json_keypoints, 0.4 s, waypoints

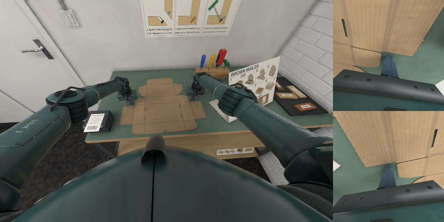R 659 -237 14, 21 0 -98, -3 100 -1, 0. L 648 198 14, 20 2 -98, -2 100 1, 0. Base. Head -4 51. Camera 102 -6 586, 62 -5 -78, -8 -100 0
{"right": {"points": [634.1, -236.5, 131.2, 659.4, -246.7, 13.9, 658.8, -226.7, 13.7]}, "left": {"points": [623.9, 196.6, 131.3, 648.0, 208.5, 13.9, 648.4, 188.5, 13.6]}, "base": [0.0, 0.0, 0.000], "head": [-0.078, 0.899]}

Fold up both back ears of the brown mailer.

{"right": {"points": [614.6, -218.7, 130.1, 627.6, -229.7, 10.9, 627.4, -209.7, 10.8]}, "left": {"points": [608.9, 194.7, 130.0, 621.9, 205.8, 10.8, 622.3, 185.6, 10.7]}, "base": [0.6, -0.1, 0.000]}
